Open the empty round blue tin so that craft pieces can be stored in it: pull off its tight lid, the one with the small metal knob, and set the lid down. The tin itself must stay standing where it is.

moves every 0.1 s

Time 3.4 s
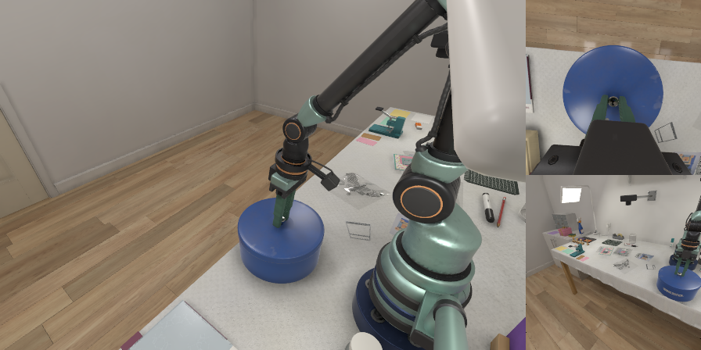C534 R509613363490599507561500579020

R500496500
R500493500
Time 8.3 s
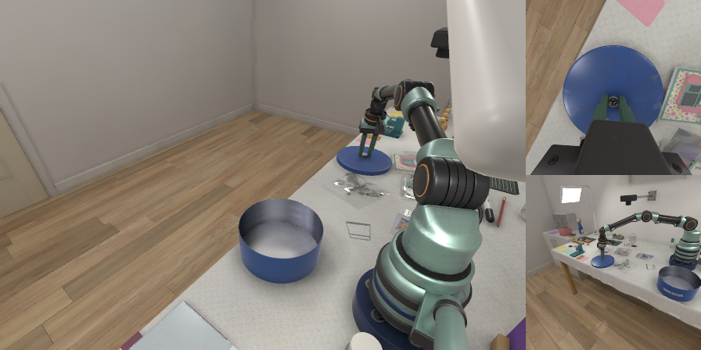C534 R593631472502599512598500480020

R500500500
hold
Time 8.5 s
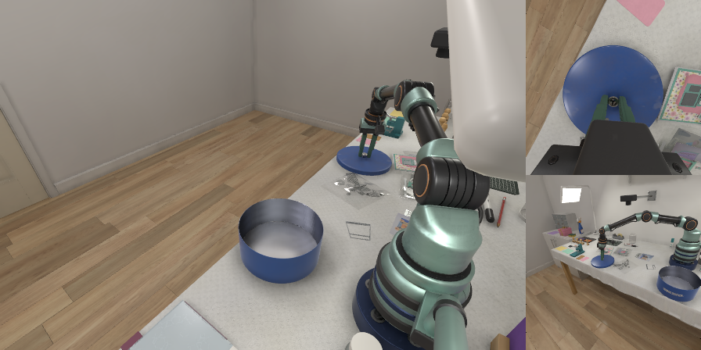C534 R593631472502599512598500480020

hold
hold
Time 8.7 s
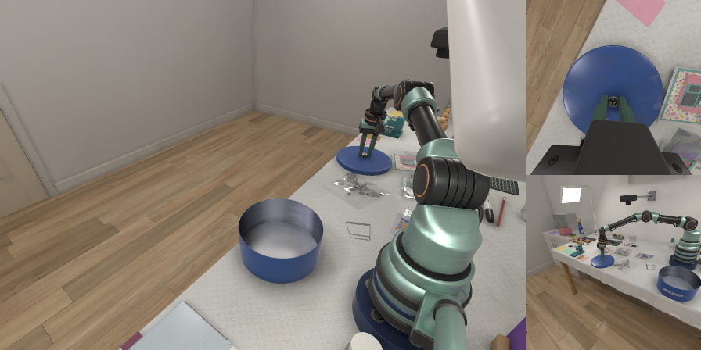C534 R593631472502599512598500480020

R500500500500500500526
hold
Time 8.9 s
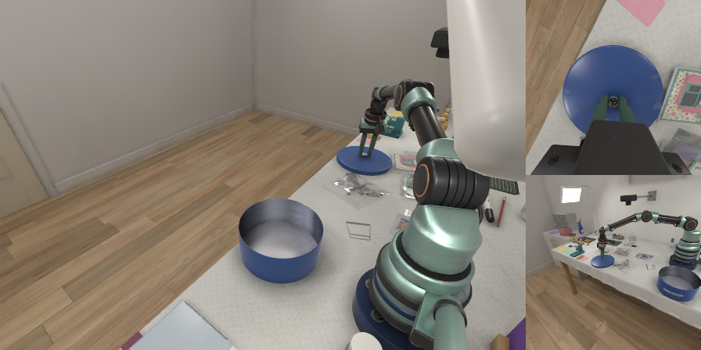C534 R593631472502599512598500480020

hold
hold
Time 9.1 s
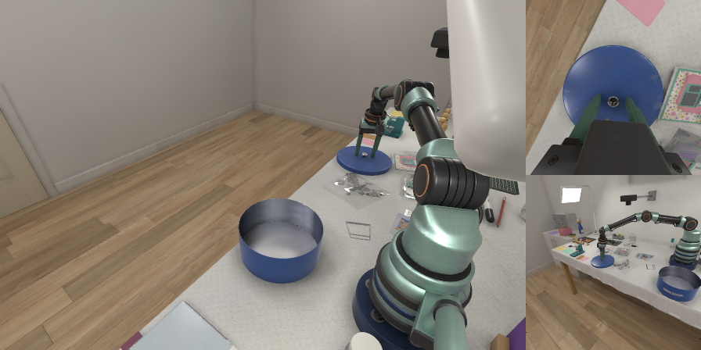C534 R593631472502599512598500480046

hold
hold
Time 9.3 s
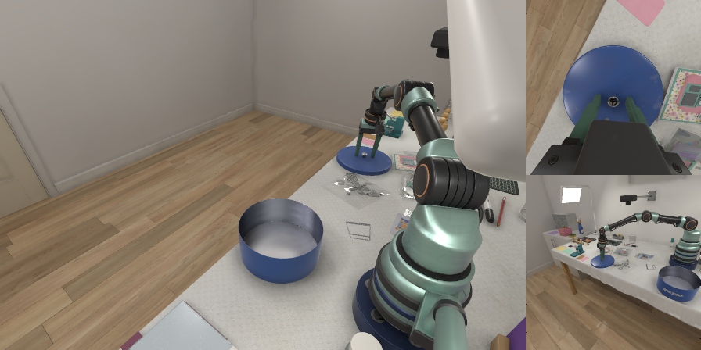C534 R593631472502599512598500480046

R500496500500500500517
R500488500
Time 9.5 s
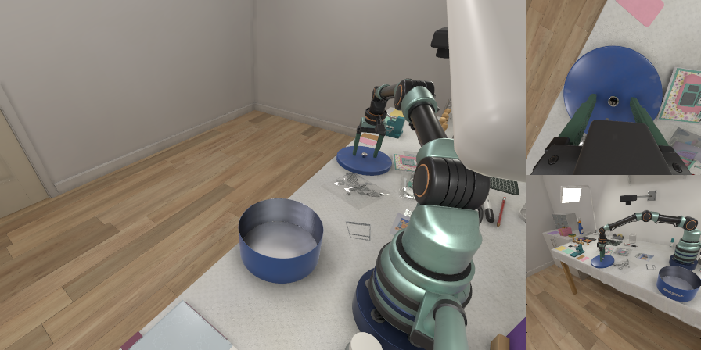C534 R593630472502599512598500480063

R500478500500500500517
R500467500
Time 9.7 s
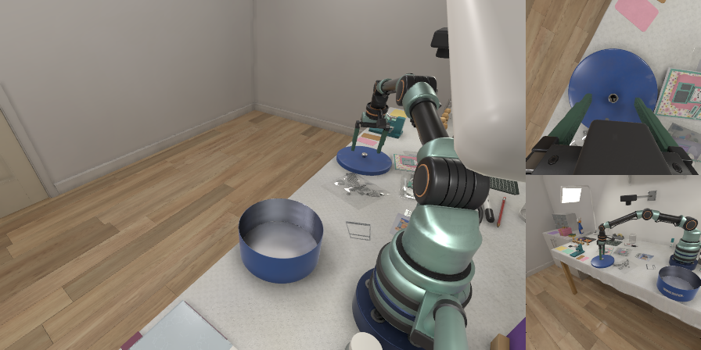C534 R593624472502599512598500480080

R500460499
R500458499
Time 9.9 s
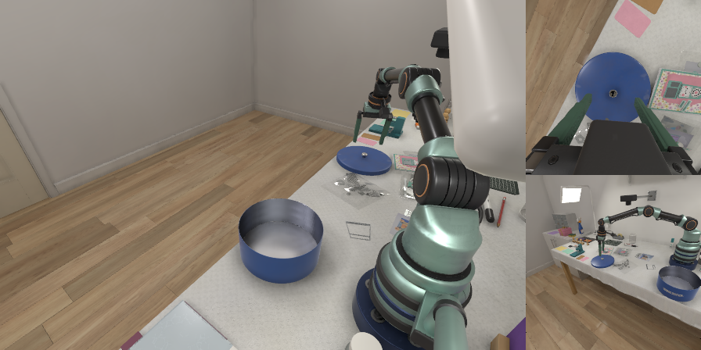C534 R593615472502599512598500480080

R500465500
R500475500
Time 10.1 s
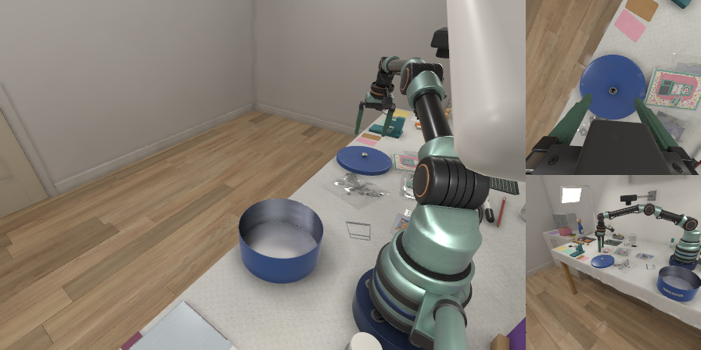C534 R594607472502599512598500480080

R500486500
R500495500
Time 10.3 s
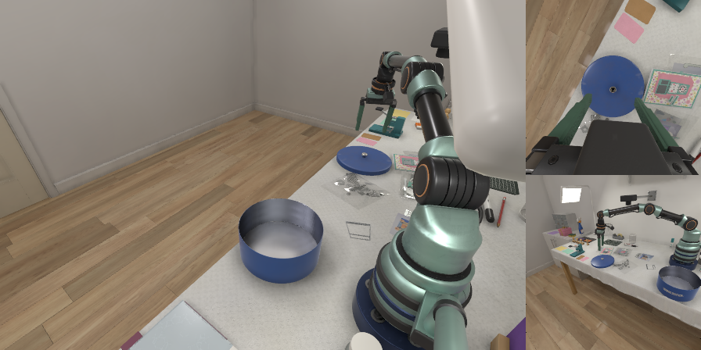C534 R594605472502599512598500480080

hold
hold
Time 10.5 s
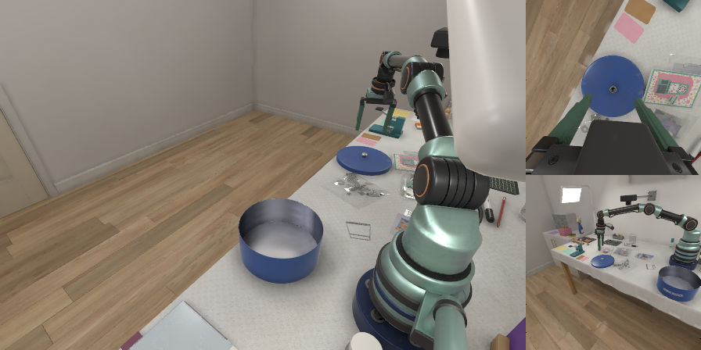C534 R594605472502599512598500480080

hold
hold
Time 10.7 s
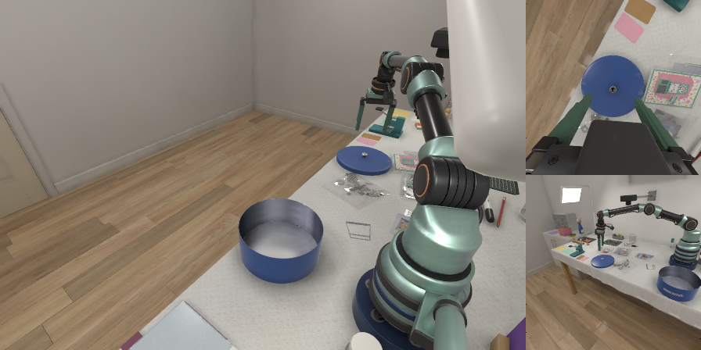C534 R594605472502599512598500480080

hold
hold
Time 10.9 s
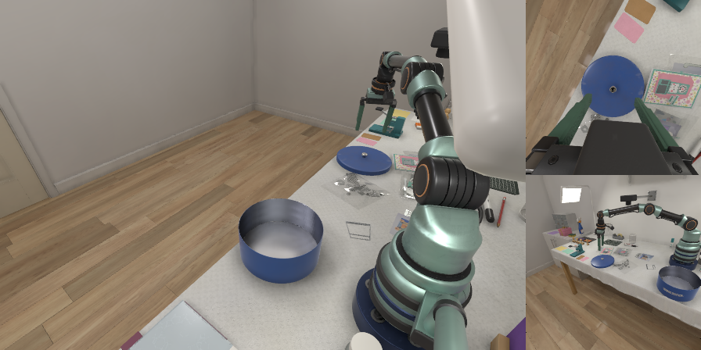C534 R594605472502599512598500480080

hold
hold
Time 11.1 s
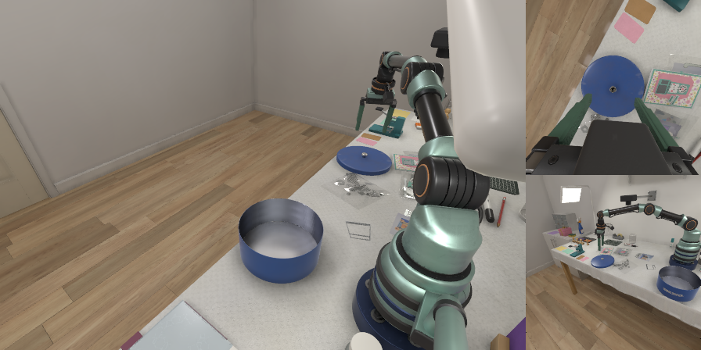C534 R594605472502599512598500480080

hold
hold
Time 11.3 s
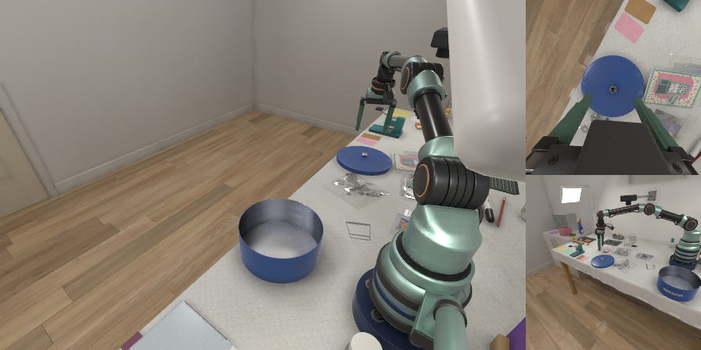C534 R594605472502599512598500480080

hold
hold
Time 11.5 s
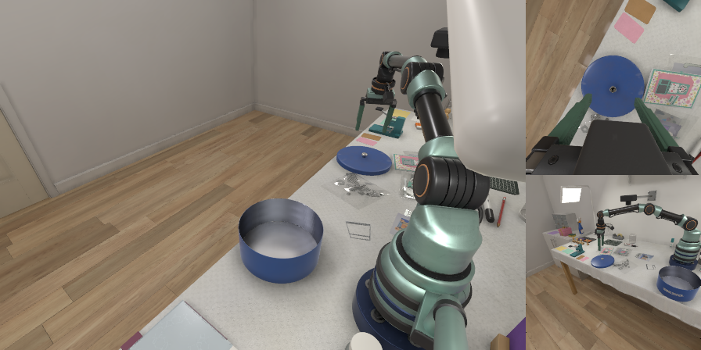C534 R594605472502599512598500480080

hold
hold
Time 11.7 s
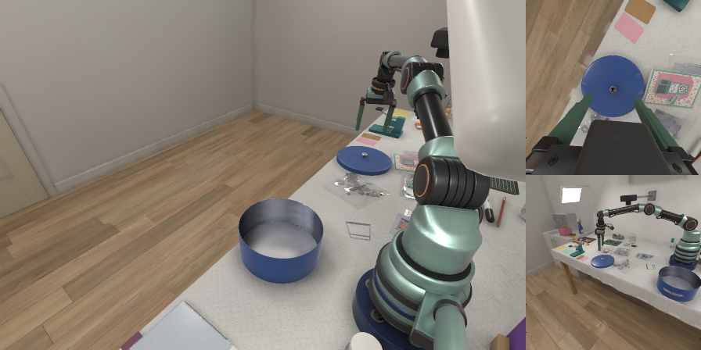C534 R594605472502599512598500480080

hold
hold
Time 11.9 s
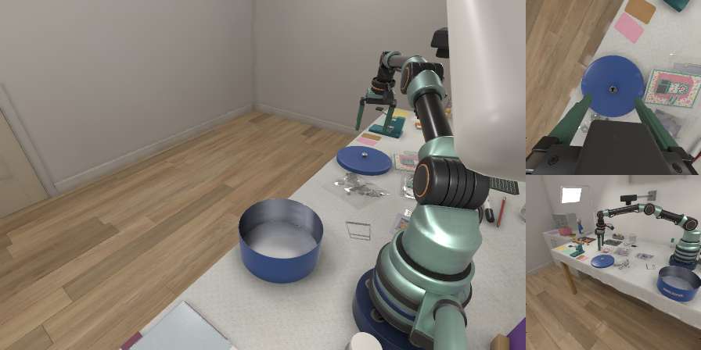C534 R594605472502599512598500480080

hold
hold
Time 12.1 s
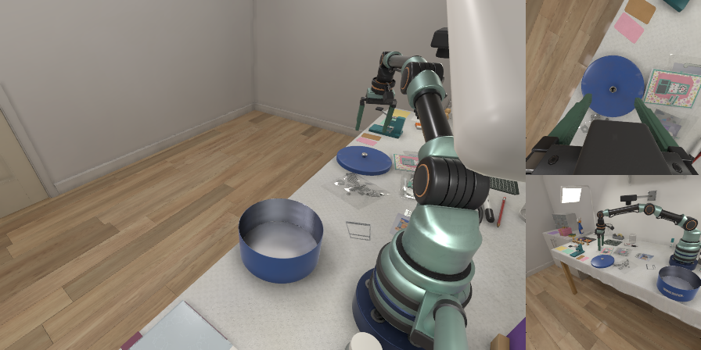C534 R594605472502599512598500480080

done
